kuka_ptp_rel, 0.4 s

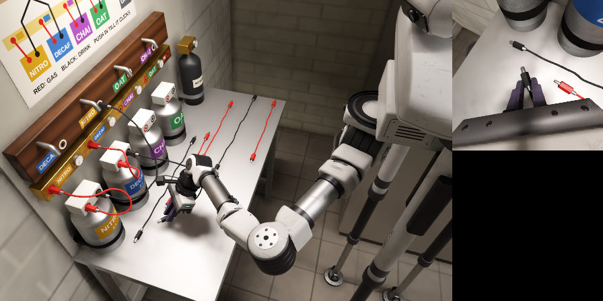R joints -69 80 105 112 -41 -80 -93, 761 169 46, 41 37 -83, 65 -76 -1, 17. Torso joints 646. Base. Camera 356 671 987, 25 -64 -73, -95 -32 -4

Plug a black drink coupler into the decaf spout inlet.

PTP_REL {A1 -4.33, A2 7.73, A3 -7.88, A4 3.78, A5 -10.63, A6 1.87, A7 10.58}
GRIP(0.0)
SET_torso({t1 -2.5})
